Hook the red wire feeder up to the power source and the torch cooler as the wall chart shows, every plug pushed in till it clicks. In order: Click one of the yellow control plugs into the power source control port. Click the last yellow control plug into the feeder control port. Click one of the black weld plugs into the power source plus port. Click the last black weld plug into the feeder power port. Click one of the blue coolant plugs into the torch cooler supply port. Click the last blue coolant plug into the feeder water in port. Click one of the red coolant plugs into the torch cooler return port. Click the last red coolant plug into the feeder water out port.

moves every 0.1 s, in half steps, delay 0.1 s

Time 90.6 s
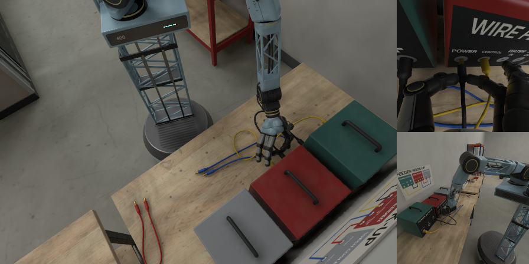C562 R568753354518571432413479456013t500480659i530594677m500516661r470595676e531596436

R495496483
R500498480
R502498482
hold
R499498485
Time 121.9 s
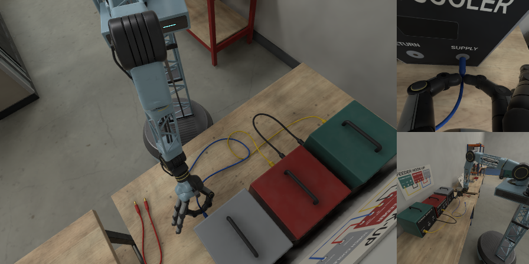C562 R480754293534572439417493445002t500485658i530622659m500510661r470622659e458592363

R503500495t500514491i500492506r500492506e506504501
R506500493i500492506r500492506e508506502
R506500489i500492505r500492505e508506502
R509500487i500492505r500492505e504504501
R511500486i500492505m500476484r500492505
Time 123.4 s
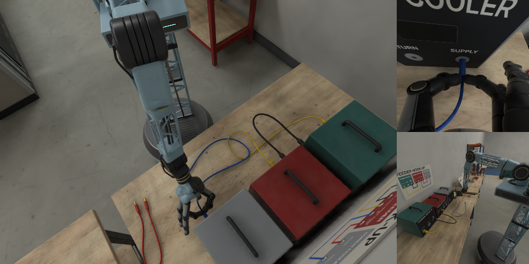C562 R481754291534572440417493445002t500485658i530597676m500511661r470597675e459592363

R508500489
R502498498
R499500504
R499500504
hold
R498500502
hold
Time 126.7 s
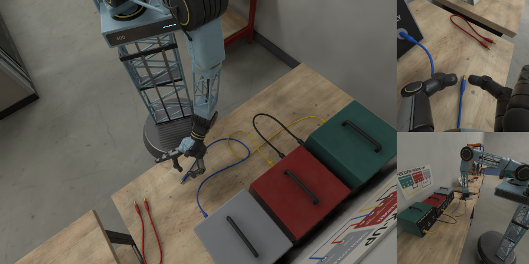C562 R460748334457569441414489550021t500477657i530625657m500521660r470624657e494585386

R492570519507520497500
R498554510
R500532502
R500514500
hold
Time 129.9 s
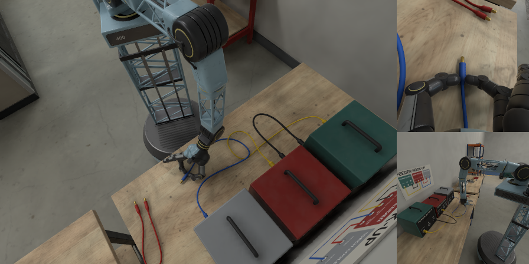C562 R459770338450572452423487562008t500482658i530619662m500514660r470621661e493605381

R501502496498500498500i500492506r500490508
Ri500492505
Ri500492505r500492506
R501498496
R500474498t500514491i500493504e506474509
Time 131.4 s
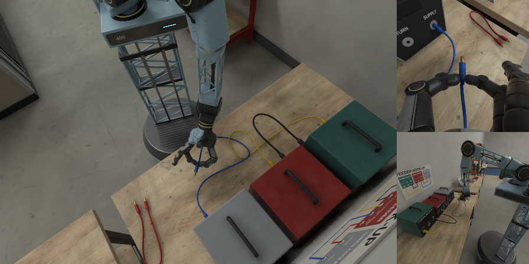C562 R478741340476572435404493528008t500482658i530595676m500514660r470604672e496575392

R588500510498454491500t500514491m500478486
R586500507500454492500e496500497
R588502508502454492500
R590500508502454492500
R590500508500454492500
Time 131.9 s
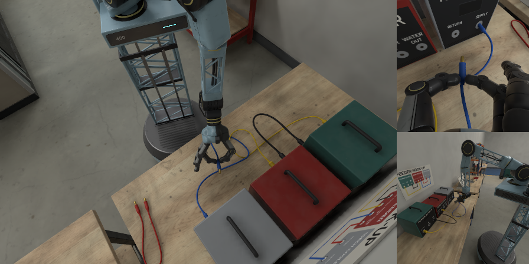C562 R501742342507573432401499489008t500483658i530594677m500514660r470601674e496575392

R592500509502454492500
R596506507504456493500e485508483
R599518504503460495500
R594534501501464494500
R573548494501474496500
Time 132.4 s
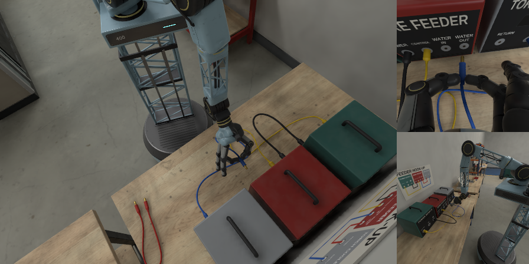C562 R525743344534573440411504454008t500483658i530594677m500514660r470601674e494577389

R547554489503486496500
R524548491
R510536492500498498500e504538491
R501520494
R498510498t500511493i500499500m500482489r500499500
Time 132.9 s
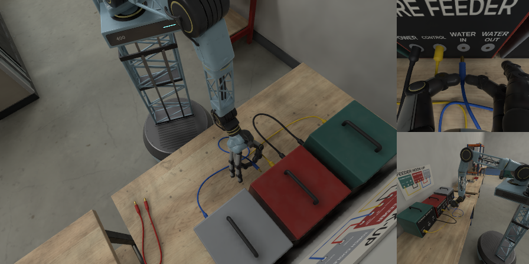C562 R537754343543572446418507443008t500483658i530594677m500514660r470601674e494589385

Rt500508495i500497501m500487493r500498501
Rt500507496i500499500m500489494
Rr500498501
Ri500502499r500499500
hold
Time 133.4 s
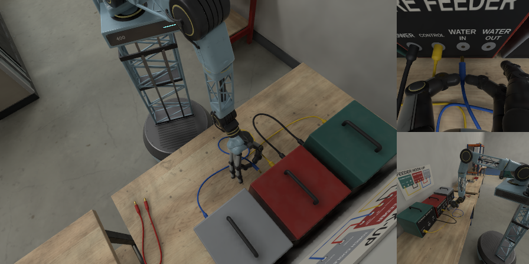C562 R537755342543572446418507443008t500483658i530593677m500514661r470598675e495590385

hold
Rr500498501
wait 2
R506498489
R511496478
R513496474
R512496480
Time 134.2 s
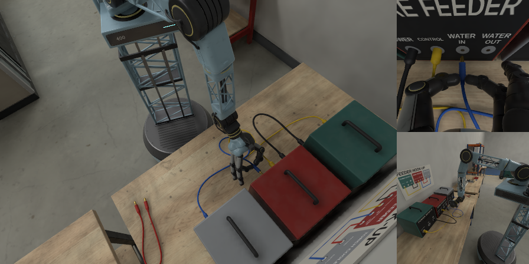C562 R538755339543572446418507443008t500483658i530594676m500514661r470596676e494590385

R511498486
R508498489
R506498493
R503496495500502500500
R505494497500508500500
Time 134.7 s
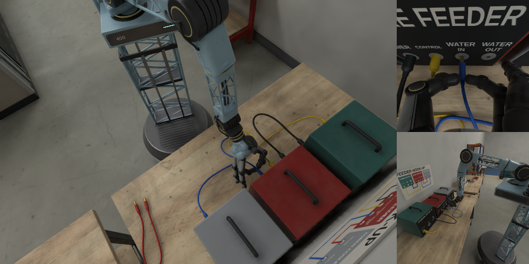C562 R540755336543572446418507443008t500483658i530594676m500514661r470596676e494590384

R504494499500512500500
R504494501m500488494
R502498500500504500500m500489494
hold
R500500500
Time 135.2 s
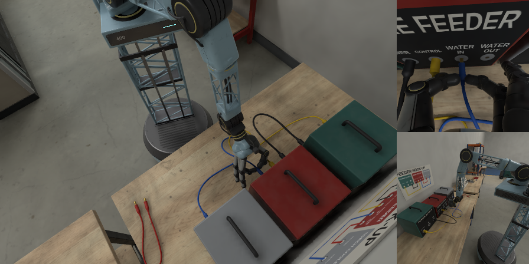C562 R541754336540572444415507448008t500483658i530594676m500514661r470596676e496589386

hold
hold
R502500498
R503502496
R505502495
R506502491t500508496m500487493
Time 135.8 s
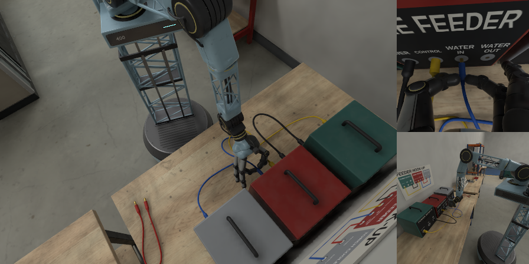C562 R541754336540572444415507448008t500483658i530594676m500514661r470596676e496590386

R508498489t500509495i500501500m500484491
R509498487t500510494m500482490
R509498487t500512493m500480488
R509498487t500513492m500478486
R511498486t500514492m500477486
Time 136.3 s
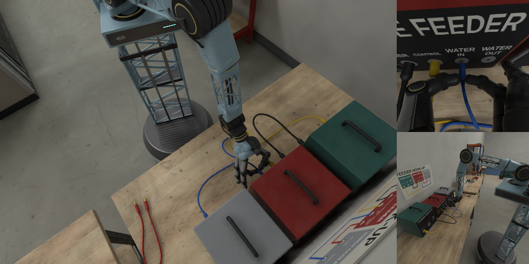C562 R542754335540572444415507448008t500483658i530595676m500514661r470596676e496590386

R512498482
R512498482
R512498482e505504503
R511500484
hold
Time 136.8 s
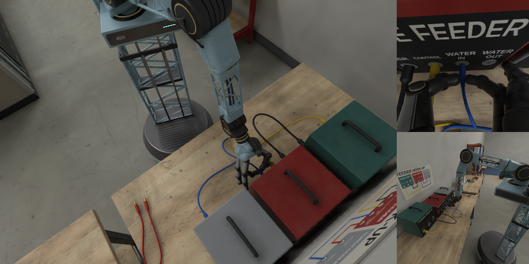C562 R544754333540572444415507448008t500483657i530595676m500514661r470596676e496590386

R504500493
R498500498
R498500500
hold
hold
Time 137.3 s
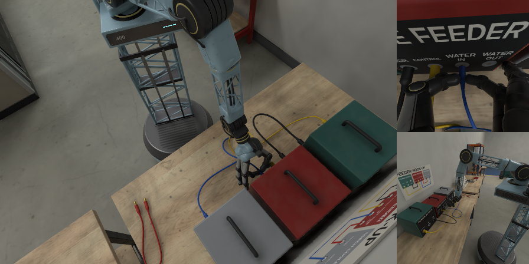C562 R544754333540572444415507448008t500483658i530595676m500514661r470596676e497590387

Rt500507496m500488493
R500500500t500500499m500499500
Rt500499500m500501500
Rt500499500
Rt500499500m500502500
Rt500498500m500502500
Rt500496500m500505500
hold
Rt500498500m500503500
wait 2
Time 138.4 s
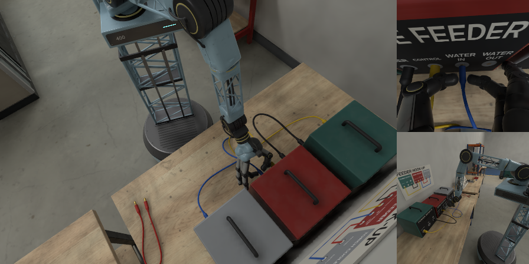C562 R544754333540572443415507448017t500479658i530595676m500519661r470596676e497590387

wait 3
R497500504
R494500509500498500500
R491500514500496500500i500502499r500502499
R488500518500496500500i500515492r500515492
R489500516500496500500i500522487m500499499r500521487
R491500513500496500500i500522486r500520487
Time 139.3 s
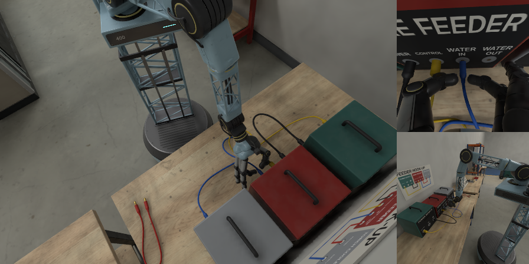C562 R542754336541572444416507447018t500479658i530603673m500519661r470604672e496590386

R494500507t500501500i500514489r500515489
Ri500509493r500509492
Ri500505495r500505495
Ri500504497r500504496
R498500500r500505496
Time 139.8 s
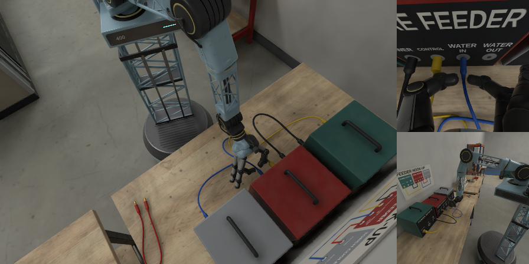C562 R541754337542572445416507445016t500479658i530623658m500519660r470619662e495590386

Ri500501499
Rr500505496
Rr500502498
Ri500504497
Rt500503500i500504497m500496500
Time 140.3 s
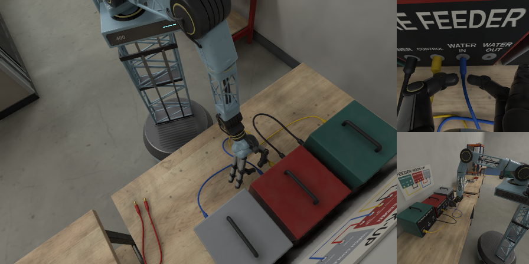C562 R541754337542572445416507445016t500479658i530621660m500519660r470623658e495590386

Rt500505500m500495500
Rm500495500
Rt500504500m500495500
Rt500503500m500495500
Rt500503500m500495500
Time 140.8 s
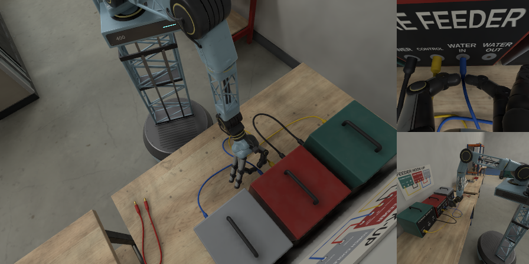C562 R541754337542572445416507445005t500484658i530623658m500513660r470622659e495590386

Rt500504500m500500499
R500500500t500504500
Rt500501499m500495498r500502498
Rt500506496i500498501m500486493r500499501
Rt500510492i500495505m500478487r500495504
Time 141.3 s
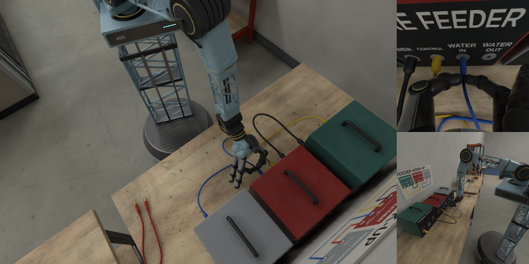C562 R541754337542572445416507445002t500487658i530623659m500512660r470622660e495590386

Rt500513491i500492507m500476485r500492506
Ri500492506r500491507
Ri500492506r500492506
Ri500493505r500492505
Rt500514490i500495504m500476484r500494504
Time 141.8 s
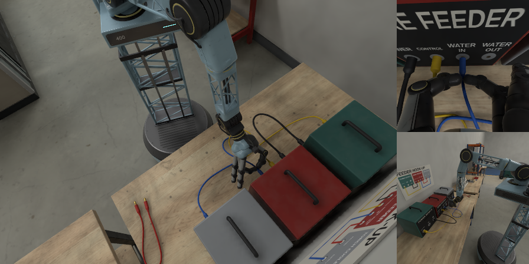C562 R541754337542572445417507445001t500486659i530611668m500511661r470611668e495590386

Rr500495503
Ri500499500r500494503
R503502496
R505502495
R506500493r500495502
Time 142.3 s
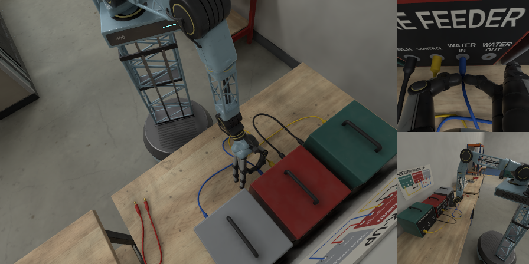C562 R541754337542572445417507445001t500486658i530603673m500511661r470602673e495590386

R508500489
R509500487r500495502
R511500484
R514500482
R514500480
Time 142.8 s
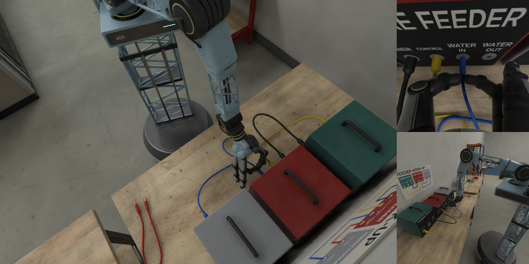C562 R541754337542573445417507445002t500486658i530602674m500511661r470596675e495590386

R514500480
R514500480
R514500480
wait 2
R506500493
R498500502e505498505
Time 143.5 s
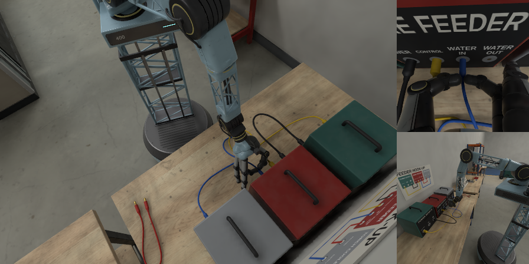C562 R542754336542573445417507445002t500486658i530602674m500512661r470596676e495590385

R497500504
hold
hold
Rt500507496i500503498m500487493
R500500500t500500499i500501500m500499500
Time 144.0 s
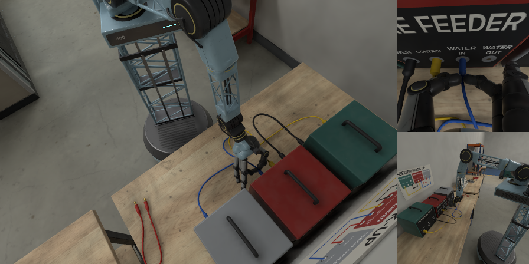C562 R542754336542572445417507445002t500486658i530602674m500511661r470596676e495590386

R500498500t500499500m500501500
hold
Rt500498500m500502500
R498498500m500502500r500502499
R498496502t500495500i500505497m500505500r500507497
R495490503t500492500i500513491m500508499r500517490
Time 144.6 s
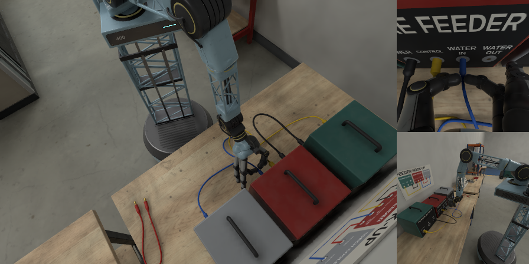C562 R542754336542572445417507445005t500484658i530603674m500513661r470596675e495589386

R492474509i500511493r500520488
R483456511i500514490m500505499r500518488
R456442507504500503500t500498500i500510492r500512491
R427440497509500506500i500510492r500508494
R404456480514502511500i500505496r500505496e437430481
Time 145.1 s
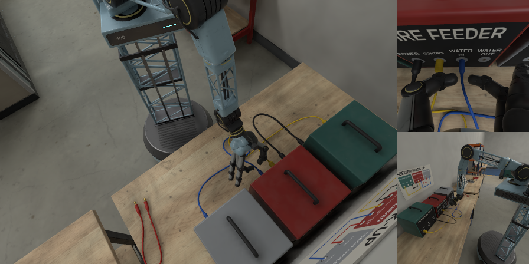C562 R538746338541573445416507445020t500477658i530618663m500521660r470619662e492581386

R394476468518502514500i500505496e430446473
R391494462521502517500i500503497r500501499e429462469
R390502457525502519500i500502498e422470464
R390504457526502522500
R390504457528504522500
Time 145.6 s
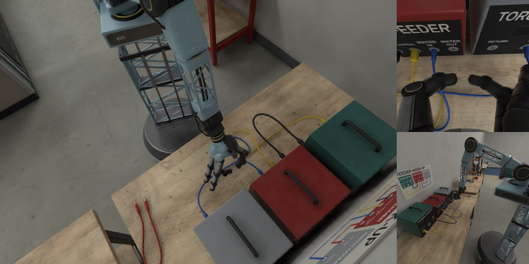C562 R513740331531584456415505448021t500477658i530624658m500521660r470624657e475568380

R392504458528504522500
R392504458530504522500
R392504458530504522500
R392504458532506523500
R394504458532506523500
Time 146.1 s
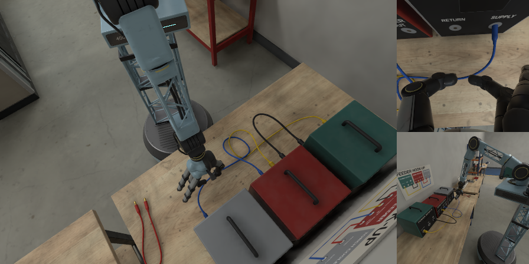C562 R486742321514596477413501451021t500477658i530624657m500521660r470625657e457566372

R395504456532504523500e451530470
R394504458532504523500e453540468
R392504458532506523500
R394506458532506521500
R396504458531506520500
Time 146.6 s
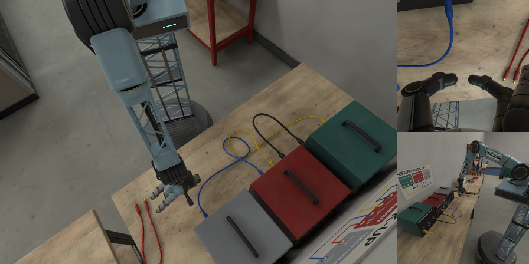C562 R459743312495600504411497455021t500477658i530624657m500521660r470625657e444573364

R392506458531506520500
R392506458529506518500
R392508458527506518500
R394514458523506515500e458592475
R403532464520504514500e459610473
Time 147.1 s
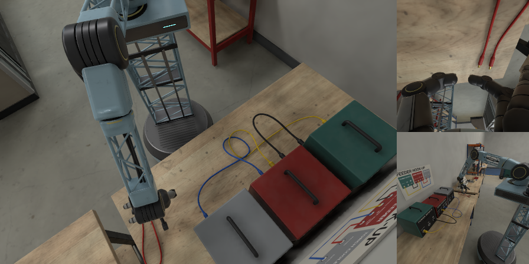C562 R432744302481594530409494459021t500477658i530624657m500521660r470625657e435591357

R413552468518504512500
R441566478513502509500
R468570487507502506500
R491558496
R498540500
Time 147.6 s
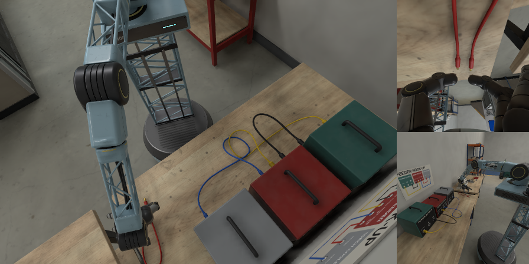C562 R413755295475587543408493462021t500477658i530624657m500521660r470625657e427619353

R502518500
hold
hold
hold
hold
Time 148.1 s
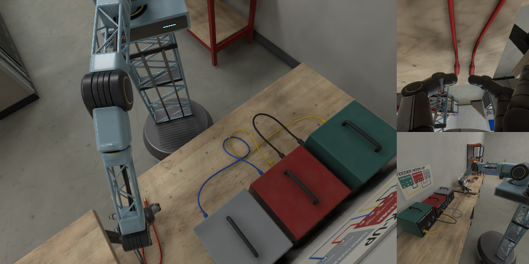C562 R413761296474587543408492462021t500477658i530624657m500521660r470625657e427624353

R506510501500494500500
R512520502502490500500
R518528504504488501500
R516526501502490502500
R510530502502494502500
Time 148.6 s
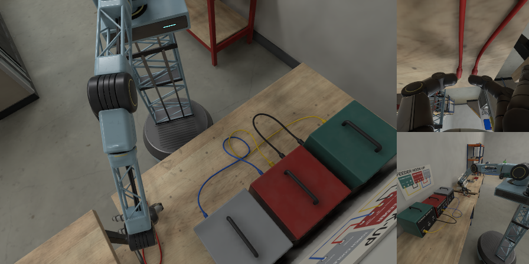C562 R416765296472586543411492456021t500477658i530624657m500521660r470625657e429628353

R504532501
R500528502
R498518500
hold
R500504500
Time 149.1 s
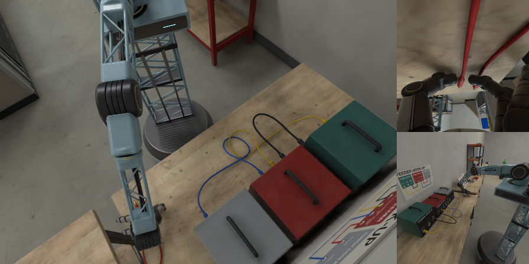C562 R416771296470585543411492454021t500477658i530624657m500521660r470625657e430636354

hold
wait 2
Rt500502500m500498500
Rt500505500m500495500
hold
Rt500504500m500495500
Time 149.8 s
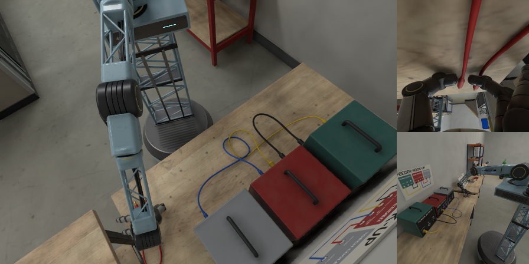C562 R416771296470585542412492454018t500478658i530624657m500519660r470625657e430636354

Rt500504500m500495500
Rm500495500
Rt500504500m500495500
Rt500504500m500495500
Rt500504500m500495500
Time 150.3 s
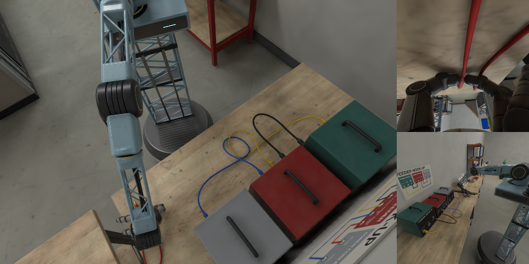C562 R416771296470585542412492454005t500483658i530624657m500512660r470625657e430636354

Rt500500499m500499499
Rt500504497i500497502m500493496r500497502
Rt500505497i500495505m500492496r500495505
Ri500493506m500492496r500493506
Rt500506497i500493505m500491495r500493505
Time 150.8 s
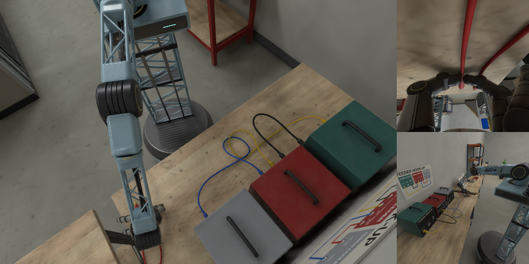C562 R416771296470585542411492454002t500485658i530622659m500510660r470622659e430636354

Ri500495504r500495504
Ri500495504m500490494r500495504
R497486504t500507496i500494505m500489494r500495503
R492462509
R492436511499492494500t500508495i500496502m500488493r500497502
